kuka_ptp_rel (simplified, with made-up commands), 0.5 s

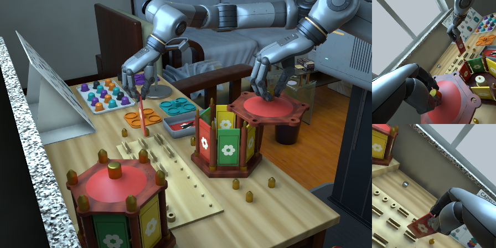R joints 73 49 -48 64 -122 69 -150, 751 -183 178, 7 -1 -100, 100 -5 7, 0, tips 17 37 123, 24 54 125, 6 52 124, -13 49 121. L joints 60 71 -33 120 77 -77 33, 578 158 277, 7 -2 -100, -89 45 -7, 13, tips 16 -32 123, 25 -61 124, 6 -62 124, -13 -56 121. Torso joints 498. Base. Camera 1121 754 627, -42 -77 -48, -87 50 -3

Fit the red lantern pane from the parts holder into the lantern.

R: PTP_REL {A1 -6.42, A2 10.45, A3 2.62, A4 26.45, A5 -0.19, A6 7.36, A7 11.18}
L: PTP_REL {A1 -0.21, A2 0.02, A3 -0.08, A4 0.05, A5 -0.14, A6 0.19, A7 -0.01}
L: GRIP(0.1)
SET_torso({t1 1.5})
